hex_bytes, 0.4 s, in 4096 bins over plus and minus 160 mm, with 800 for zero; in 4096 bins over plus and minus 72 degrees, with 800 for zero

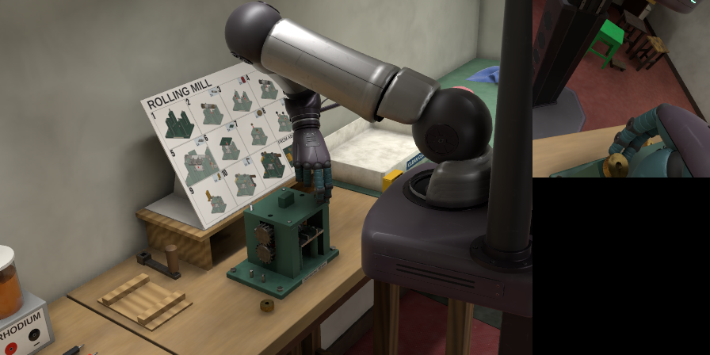R 74 641 1288, 0 100 0, 12 0 -99, 21, tips 15 29 124, 24 64 125, 7 65 125, -10 43 56, -22 41 51. Camera 798, -3 42 91, 100 6 0

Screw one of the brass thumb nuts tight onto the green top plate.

7FE8057FF800800800A377FD7A680480186180180084B80D8067ED8457F77F1837
